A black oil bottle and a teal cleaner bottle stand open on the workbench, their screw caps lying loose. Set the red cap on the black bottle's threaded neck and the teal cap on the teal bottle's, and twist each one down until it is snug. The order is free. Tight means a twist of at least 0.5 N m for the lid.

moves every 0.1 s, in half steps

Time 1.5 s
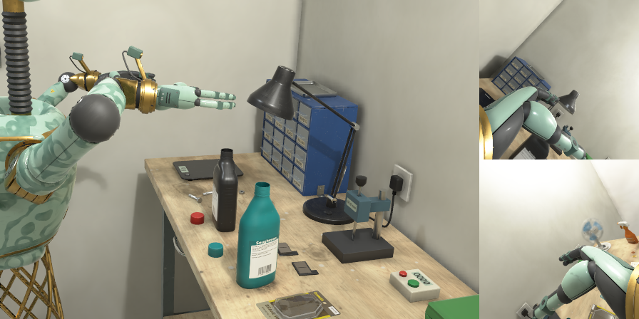C518 R491558527567513573574499432081t513490603i518589604m503590605e450553458 L436575629576494436435502424081t513510603i518411604m503411605e353614614

R499500496 L499500496t500499500i500501500m500501500
R510506504500502500500 L501504493504502501500t500491501i500509501m500509500
R530516516500504500500 L510514487508504503500t500489501i500513501m500512500
R533536518500504500500 L521526482516508507500t500487501i500512501m500512500
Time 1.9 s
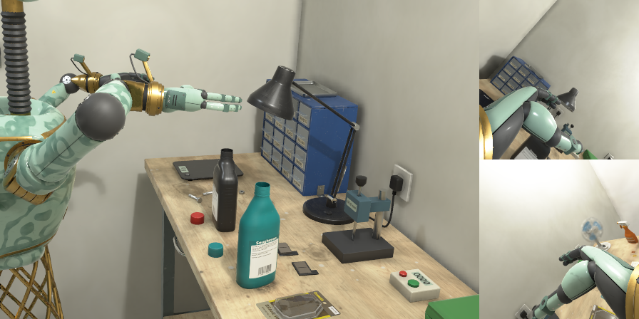C518 R494559529568513572573499431081t513490603i518589604m503590605e451553461 L437576627575496434434503425072t513503604i518420605m503418605e353614614

R520558511499504501500 L530536473523510508500t500495500i500505500m500505500
R508570503499504501500 L535542467527512510500t500495500i500503500m500505500
R503572500501506501500 L538546462531514511500t500490500i500506500
R501572499501506501500 L538548459533516513500t500498500i500501500
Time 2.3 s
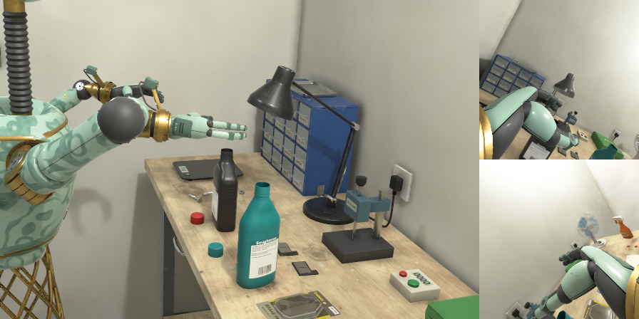C518 R497574531571514569570500429081t513490603i518589604m503590605e457556467 L445586621568515429427512433056t513494605i518427606m504426605e356613617

R501574501499504501500 L538548462533516513500t500490500i500506500m500503500
R501574501499504501500 L540550463533514513500t500503500i500498500m500501500
R503574500499506501500 L540550463531514514500m500499500
R503574500499506501500 L538550462530514513500m500499500
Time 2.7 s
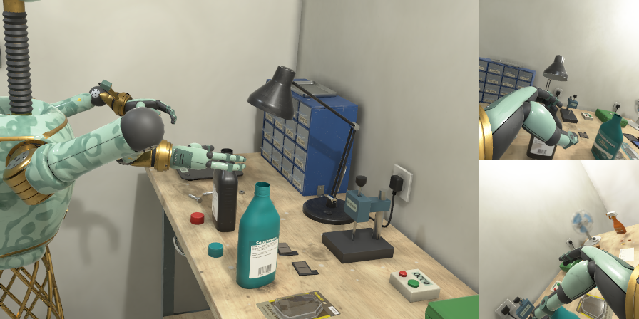C518 R498590532573515566567500426081t513490603i518589604m503590605e464561475 L454598613557539428418519446052t513492605i518428606m504427605e360608622

R504574501499504501500 L540548460531514511500
R503574500500504503500 L540548460533514513500
R503574500501506501500 L540548460533514513500
R503574500500506500500e520560534 L540548460531514511500
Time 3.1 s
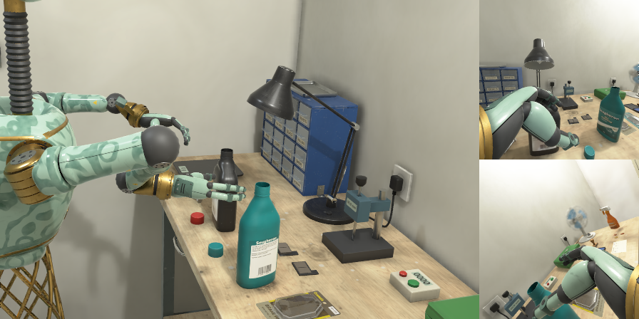C518 R500609533576515563564500423081t513490603i518589604m503590605e469572484 L464612604543563436410522462055t513494605i518427606m504427605e368595628

R503574500499504501500 L540550460531514511500
R503572500499504501500 L540550460533514513500e588412506
R501566499499504501500 L540548458533514513500e596424494
R501556499500504503500 L538550456530514513500
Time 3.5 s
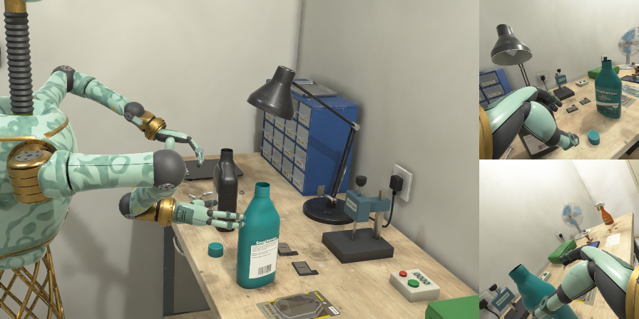C518 R501623533578516561562499421081t513490603i518589604m503590605e472584490 L472622598531579447405521476055t513494605i518427606m504427605e386577630

R501548499500504503500 L540550455530516513500
R499540499 L541550456531514511500
R499530499 L540550458533514510500
R499518499500502500500 L538550459531514511500
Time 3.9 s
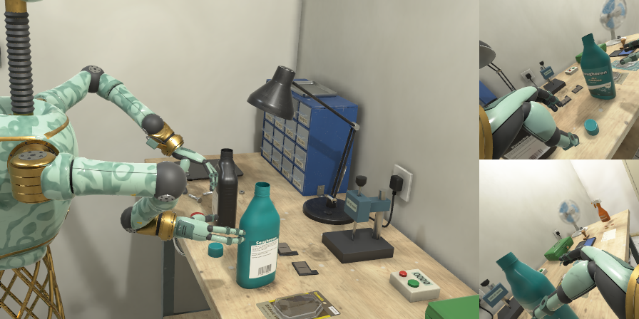C518 R501632534579517559560500420081t513490603i518589604m503590605e471591493 L481634590517592465402515492055t513494605i518427606m504427605e405575625

L540550458531514511500
L540552458531514511500
L538552459531514511500
L534546463528514508500e571510432
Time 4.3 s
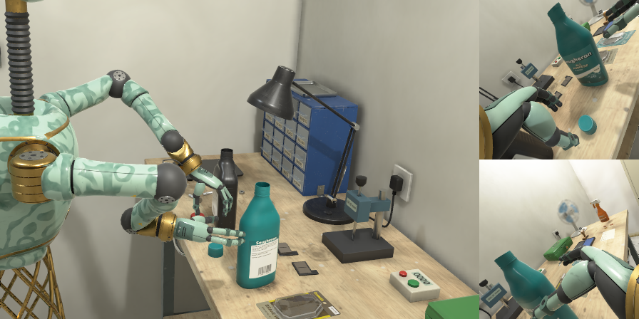C518 R501633534579517558559500420081t513490603i518589604m503590605e471592494 L490646582505599486400506506055t513494605i518427606m504427605e424574613

L527536467524512507500e554514441
L516526476517508506500
L508516486508504503500
L501508493504502501500
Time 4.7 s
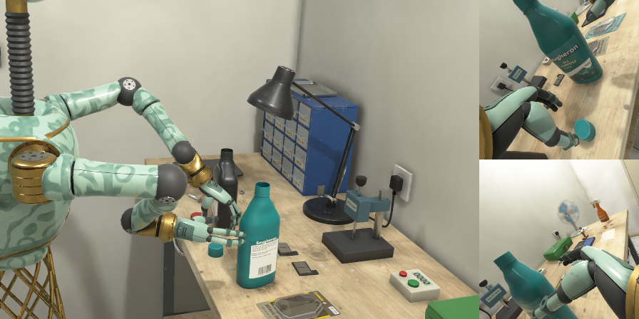C518 R501633533579517559559500420081t513490603i518589604m503590605e471592494 L496653577500600499401500513055t513494605i518427606m504427605e432576603

hold
hold
hold
hold
L494502497
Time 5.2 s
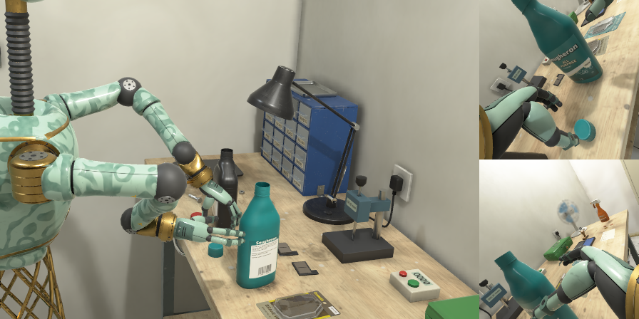C518 R501633534579517559559500420081t513490603i518589604m503590605e471592494 L496653577500600500401500513055t513494605i518427606m504427605e433576603

hold
hold
R496500499
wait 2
R500500500t500501500i500499500m500499500 L494504500m500501500
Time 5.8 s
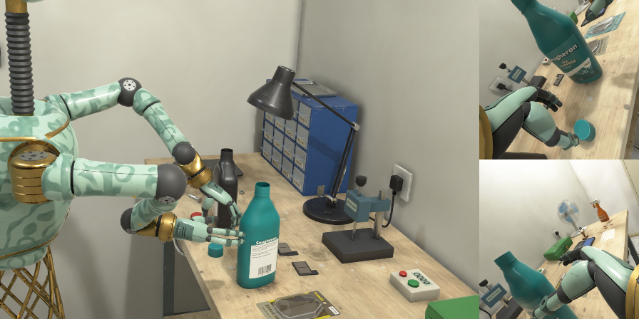C518 R501633534579517559559500420081t513490603i518589604m503590605e471592494 L496653577500600500401500513055t513494605i518427606m504427605e433577602

R513510510t500503501i500498501 L492524500t500498500i500501500
R528522520t500510503i500494502m500496501 L490546499501500499500t500493500i500504500m500503500
R538524527t500501500i500499500m500499500 L490550499t500498500i500501500m500501500
R542520531i500501500 L492542500t500502500m500499500
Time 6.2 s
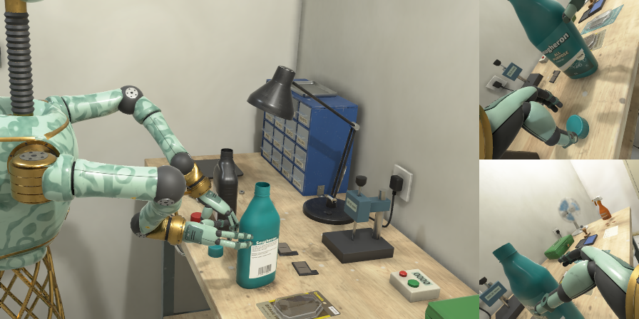C518 R507636538579517559559500420078t513496605i518585606m503587606e471594496 L495661577500600500401500513049t513491605i518429606m504429605e434583603

R542512534 L492534500m500499500
R541508533t500497499 L492532497
R535508527 L493528499
R527506521t500499500 L494524497
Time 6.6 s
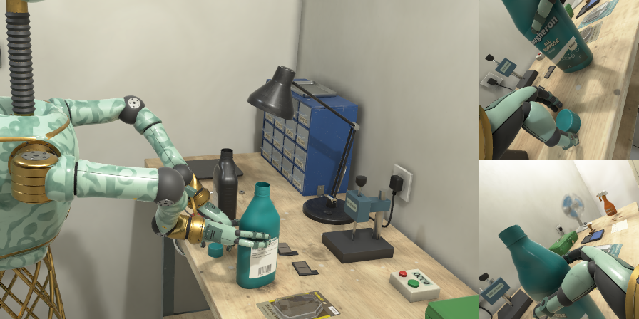C518 R516639544579517558559500419081t513492604i518586605m503588605e469596501 L494667577500600500401500513054t513494605i518428606m504428605e434589603

R513502510 L494514497
R503500500
hold
hold
hold
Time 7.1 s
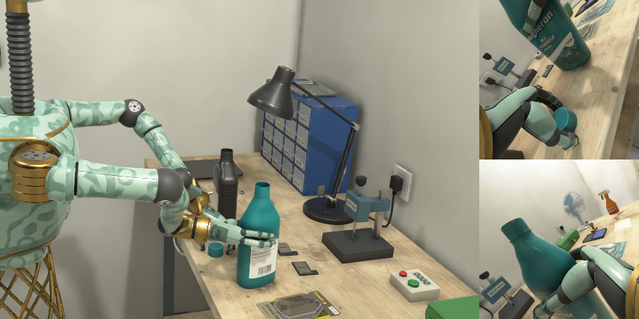C518 R519640546579517559559500420081t513491604i518587605m503588605e469597502 L494670577500600500401500513054t513494605i518428606m504428605e435590602

hold
L493500499
L490500499
hold
hold
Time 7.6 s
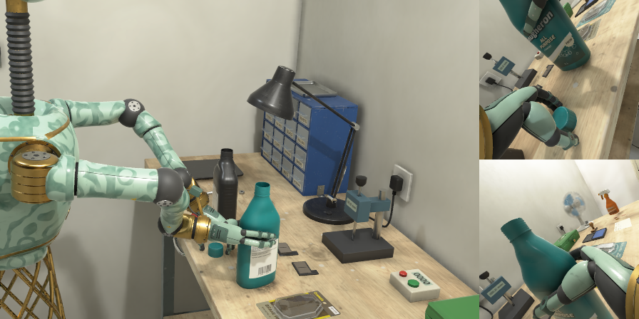C518 R519640546579517559559500420081t513491604i518587605m503588605e469597502 L494670577500600500401500513054t513494605i518428606m504428605e434590603

Rt500503501i500499500m500498500 L494500497t500499500m500502500
Rt500508501i500496500m500495500 Lt500496500i500504500m500505500
Ri500497500 Lm500505500
Ri500502499m500495500 Lt500496500m500505500
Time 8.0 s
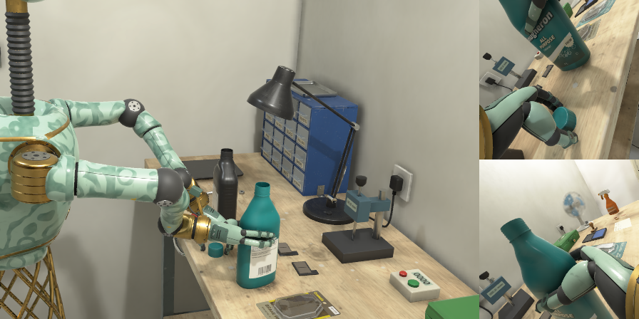C518 R519640546579517559559500420071t513498605i518581607m503584605e469597502 L494670577500600500401500513047t513491605i518431606m504432605e434590603

Rt500503499i500506498m500495500 Lt500496500i500504500m500505500
Rt500503500m500495500 Lt500496500i500505500m500505500
Rt500504500m500495500 Lt500496500i500505500m500505500
Rt500505500m500495500 Lt500496500i500506500m500505500
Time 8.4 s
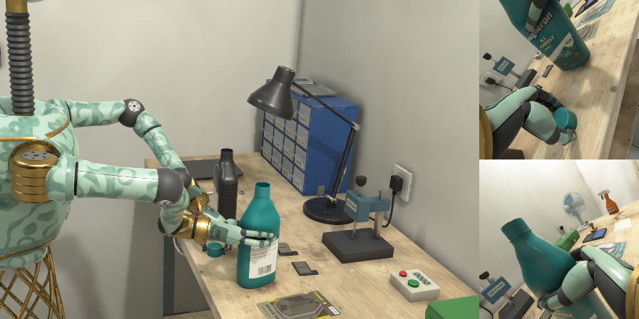C518 R519640546579517559559500420066t513502605i517583606m504577605e469597502 L494670577500600500401500513037t513487605i518436606m504438605e434590603

Rm500495500 Lt500496500i500506500m500505500
Rt500501500m500495500 Lt500501500i500507500m500500499
Rt500501500i500503499m500499500 Lt500497499i500503499m500501499
Rt500512500i500496501m500497500 Lt501486498i500507498m500504499
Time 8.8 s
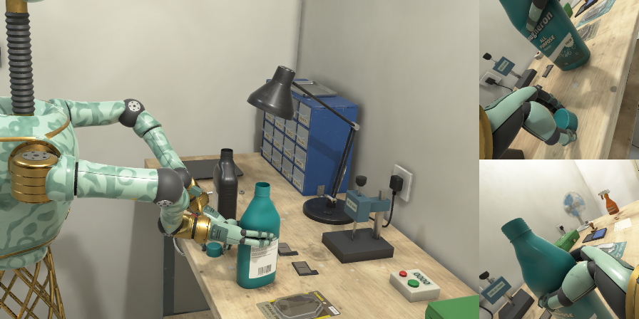C518 R519640546579517559559500420064t513503604i517584606m504575605e469597502 L494670577500600500401500513035t513488605i518440606m504439605e434590603

Rt501523498i500489502m500494499 Lt502477495i500511497m500507499
Rt502528496i500486502m500491499 Lt501483497i499509498m500505499
Lt501482496i499511497m500506498
Rt501528496m500490499 Lt501482496
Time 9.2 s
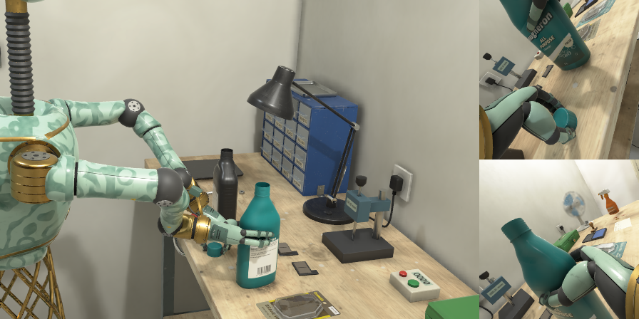C518 R519640546579517559560500420057t513506605i517577608m503573605e469597502 L494670577500600500401500513032t513485604i518440605m503440605e434590603

Lt501481496
Li499512497m501507498
hold
Lt501480495
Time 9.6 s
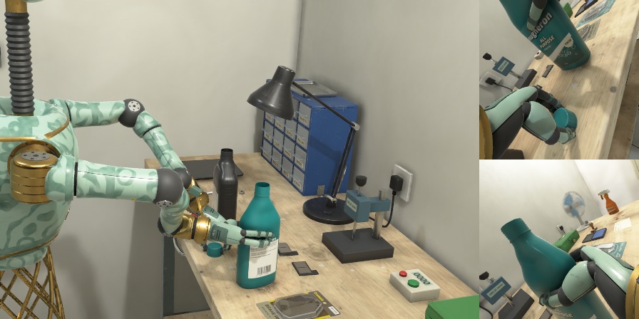C518 R519640546579517559559500420056t513506605i517576608m503573605e469597502 L494670577500600500401500513032t513485605i517440605m504440605e434590603

Lt501479495i500513497
hold
L494502500i500514496
Lt501478494i499514496m500508497
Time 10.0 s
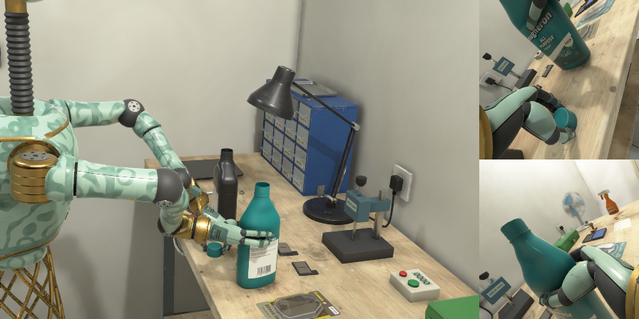C518 R519639546579517559559500420056t512506605i518576608m503573605e469597502 L494670577500600500401500513032t513485604i519441605m504440605e434590603

hold
Lt502477494
L494500500i499514496
L494492500t502476494i499515496
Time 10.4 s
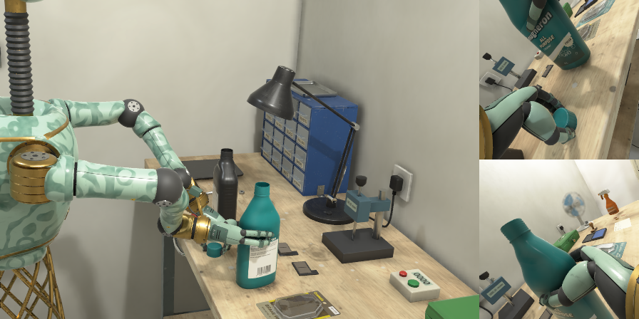C518 R519639546579517559559500420056t512506605i518576608m503573605e469597502 L494670577500600500401500513032t513485604i518441605m503440605e434590603

L494470500t502475493m501509497
Rt502528495i499494500 L494446500500498500500i499516495
L494422500500492500500e493446504
L494408503500484500500e487434501
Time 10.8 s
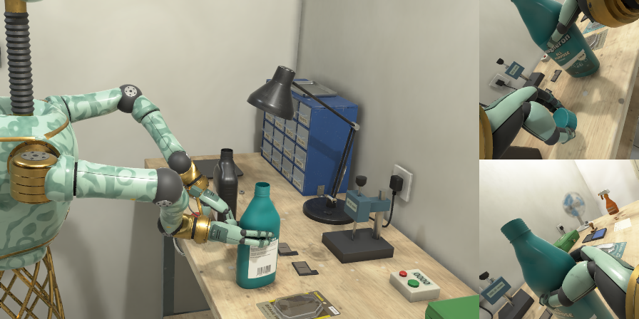C518 R519639546579517559559500420056t513506605i517576608m503573605e469597502 L494658577500600500401500510032t513485604i518441605m504440605e433581604

L493404504500474500500e486436497
R496496501 L492406503500466500500e484438490
R493482507500498500500 L492406503499464501500e484440484
R486472511500492500500 L493404504500464500500e484448484
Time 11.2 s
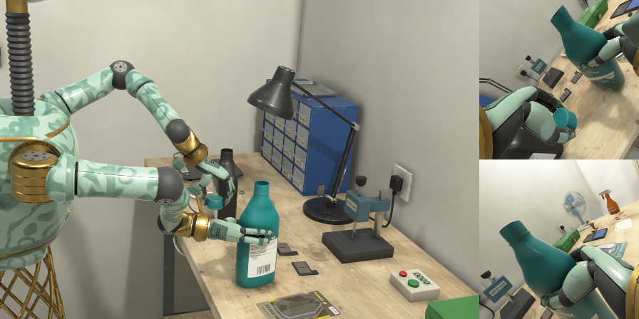C518 R518638548578518560561500421056t509506604i516576608m503573605e469596502 L493635578500600500401500483032t513485604i518441605m504440605e429566603

R473474518500484500500t505527496 L492402503500464500500
R459480527501476499500 L487402501500464500500
R449486537501470499500t508527496 L487402501500464500500
R445492544500466500500 L489402503500464500500
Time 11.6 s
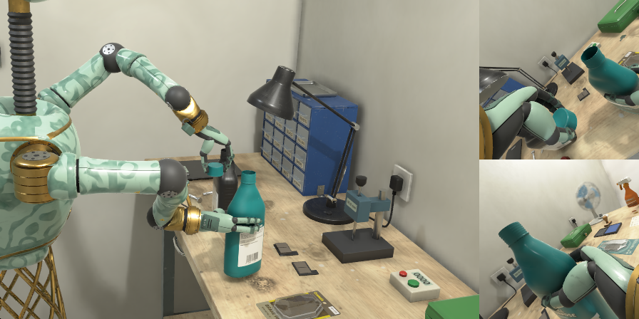C518 R511635554567518572573501431056t509506604i516576608m503573605e470592501 L492616579500600500408500460032t513485604i518441605m504440605e424555599

R448496547499464499500 L492404503500464500500
R451498547500466500500 L496416501500466500500
R453498544500468500500t507528495 L500440492500470500500t503474493m500509497
R456498538501470499500 L504468479500474500500
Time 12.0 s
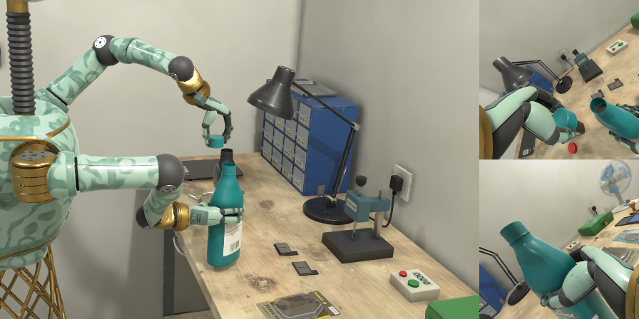C518 R499635566544518588589500455056t511506604i516576608m503573605e469591504 L492597578500600499423499436032t513485604i518441605m503440605e423550591

R466502525501476499500 L507498470501482499500
R479508513500486500500 L508518466501488499500
R487516504500494500500 L507522467500492500500
R492516503 L506520472500494500500
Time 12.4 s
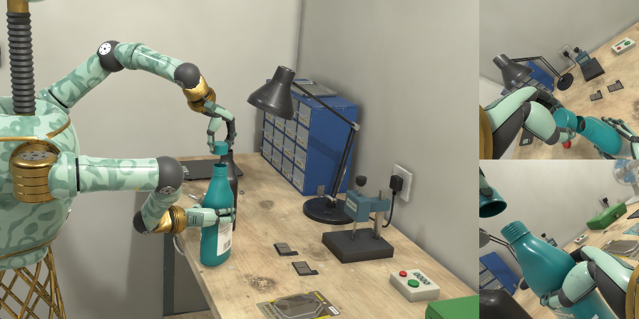C518 R495639569536517592593500464056t511506604i516576608m503573605e468592505 L495600571500600500430500429032t513485604i518441605m503440605e427551583

R494508500 L501512484
hold
hold
hold
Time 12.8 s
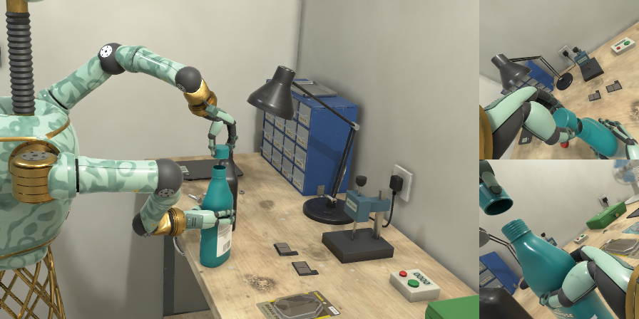C518 R494639569536517592593500464056t512506604i516577608m503573605e468594506 L495601570500600500430500428032t513485604i518441605m503440605e429552581

hold
hold
L496500501
hold
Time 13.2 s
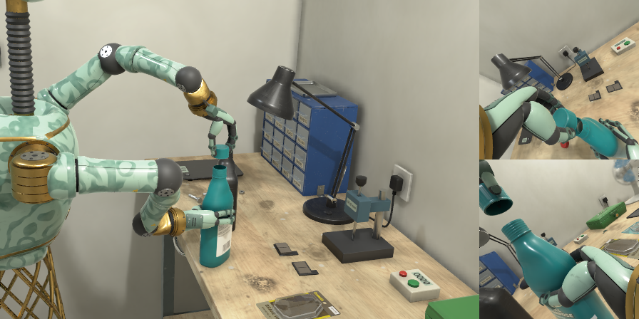C518 R494639569536517592593500464056t513506604i516577608m503573605e468594506 L495601570500600500430500429032t513485604i518441605m503440605e429553581

hold
L494514503
L494526503
L494528503
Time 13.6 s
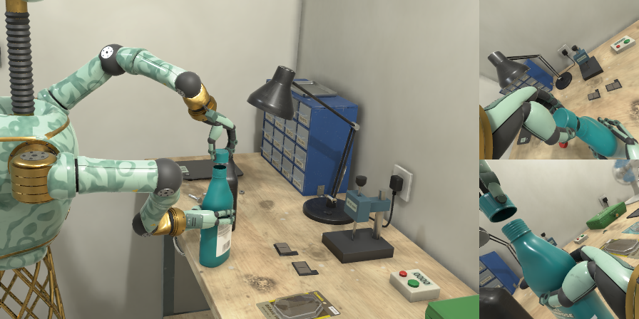C518 R494639569536517592593500464056t513506604i516576608m503573605e468594506 L495604571500600500430500429032t513485604i518441605m503440605e429553582

Rt504528496i501495500m500492499 L493522501
L494512500
hold
hold
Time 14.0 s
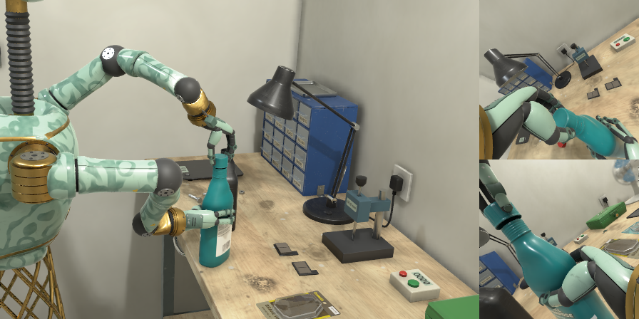C518 R494639569536517592593500464057t513506605i517577607m503573605e468594506 L495607571500600500430500429032t513485604i518441605m503440605e429554583

hold
hold
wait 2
L496500499
hold
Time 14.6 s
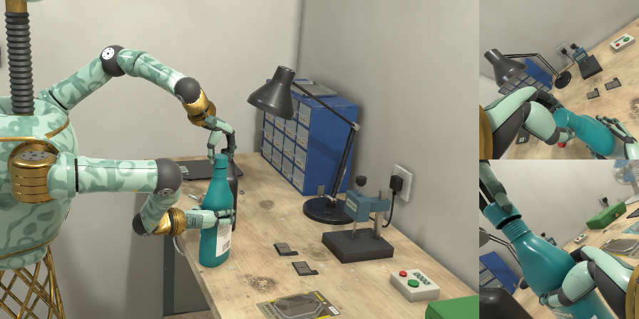C518 R494639569536517592593500464057t513506605i517577607m503573605e468594506 L495607570500600500430500429032t513485604i518441605m503440605e429554582

hold
hold
L496502501500496500500
L497506503500488500500
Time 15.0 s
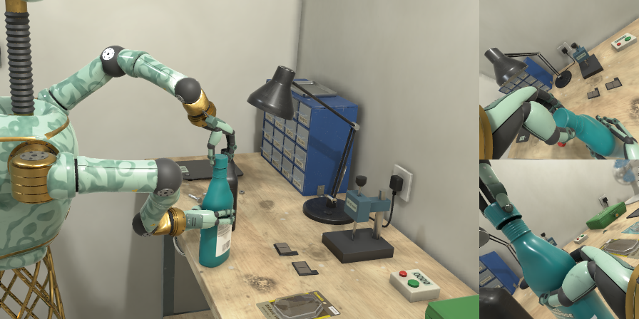C518 R494639569536517592593500464057t513506605i517577607m503573605e468594506 L495607571500600500432500427032t513485604i518441605m503440605e430554582

Rt502528496m500492500 L496508501500478500500
L496506501500470500500
L497506500500466500500
L496508501500464500500
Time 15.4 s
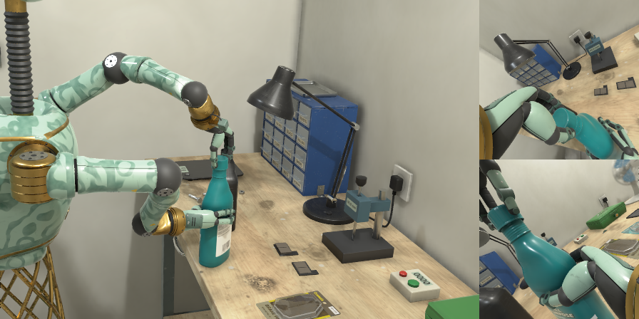C518 R494639569536517592593500464057t512506605i517577607m503573606e468594506 L495608571500600500451500413032t513485604i518441605m503440604e432557577

L496510501500464500500
L497508503501464499500
L496508504501464499500
L494510503500464500500
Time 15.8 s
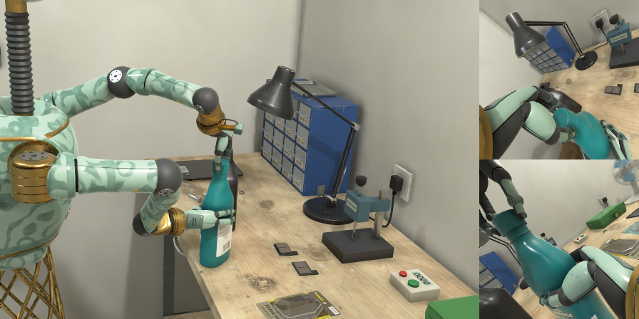C518 R494639569536517592593500464057t512506605i517577607m503573606e468594506 L496610571500600500473500404032t513485604i518441605m503440604e436563570

L493510501500470500500
L492510500499480499500
L490510504499484499500
L489508506
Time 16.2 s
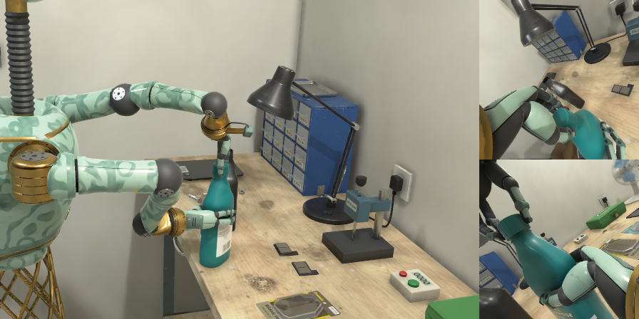C518 R494639569536517592593500463057t513506605i517577607m503573606e468594506 L496612571500600500492500400032t513485604i518441605m503440605e439572564

hold
hold
hold
L492502503503516500500e499488524
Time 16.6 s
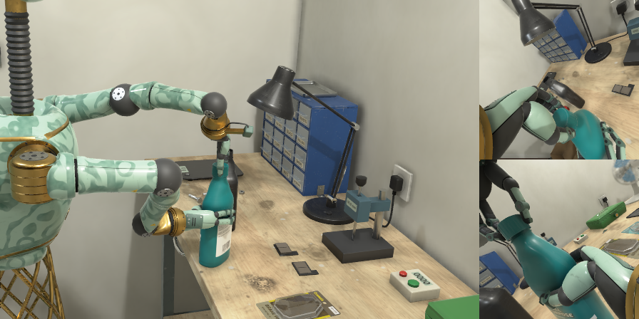C518 R494639569536517592593500464057t513506605i517577607m503573606e468594506 L496612571500600500491500400032t513485604i518441605m503440605e439572564

R499498501 L493502501503532500500
L492502503500548500500
R499498501499498499500 L492502503499564501500
R499498501 L493502501500574500500
